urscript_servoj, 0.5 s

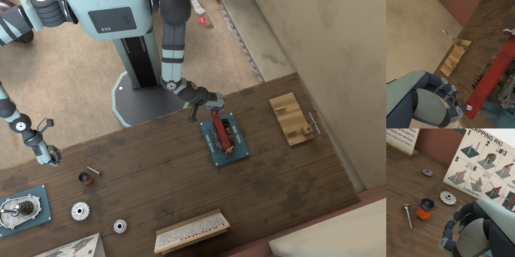R joints 106 66 55 102 27 5 -48, 538 -285 113, 0 37 -93, 100 -2 -1, 0, tips 14 33 90, 17 42 91, 6 37 57, -8 35 51. L joints 138 2 10 114 49 -22 78, 440 323 173, 0 0 -100, 4 -100 0, 9, tips 13 -27 104, 20 -49 105, 4 -47 105, -8 -37 47. Torso joints 806. Base. Camera 879 213 1335, -31 2 -95, 12 99 -2
servoj([1.8457, 1.1596, 0.9518, 1.7834, 0.4685, 0.0793, -0.8457]) # right
rq_move(255) # right
set_thumb([0.014, 0.033, 0.090]) # right
set_index([0.017, 0.042, 0.091]) # right
set_middle([0.006, 0.037, 0.057]) # right
set_ring([-0.008, 0.035, 0.051]) # right
servoj([2.4099, 0.0385, 0.1695, 1.9885, 0.8587, -0.3857, 1.3623]) # left
rq_move(226) # left
set_thumb([0.013, -0.027, 0.104]) # left
set_index([0.020, -0.049, 0.105]) # left
set_middle([0.004, -0.047, 0.105]) # left
set_ring([-0.008, -0.037, 0.047]) # left
set_torso([0.806])
set_base([0.000, 0.000, 0.0000])

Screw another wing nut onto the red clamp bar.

set_thumb([0.015, 0.036, 0.089]) # right
set_index([0.017, 0.040, 0.090]) # right
servoj([2.3849, 0.0403, 0.1670, 1.9890, 0.8521, -0.3598, 1.3699]) # left
rq_move(255) # left
set_thumb([0.013, -0.036, 0.102]) # left
set_index([0.019, -0.045, 0.103]) # left
set_middle([0.004, -0.042, 0.102]) # left
set_base([0.000, 0.000, -0.0003])
